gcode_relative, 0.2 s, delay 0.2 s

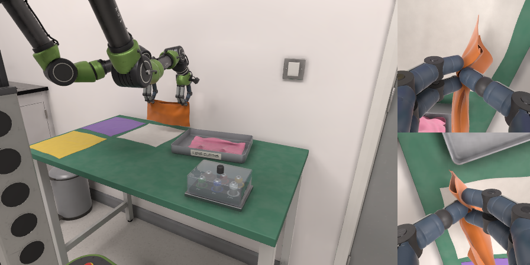R 657 -78 172, 0 0 -100, -100 -1 0, 0, tips 0 -4 142, 12 7 144, -12 7 145. L 611 97 170, 0 0 -100, 97 23 0, 0, tips 0 5 142, 12 -9 145, -12 -8 145. Base. Camera -320 -807 469, 78 52 -35, 55 -83 0

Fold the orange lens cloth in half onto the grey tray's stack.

T1 G91 G1 X8.1 Y-1.1 Z0.6 A0.0 B0.1 C-0.2 S0.0
T2 G91 G1 X7.5 Y-0.9 Z-0.3
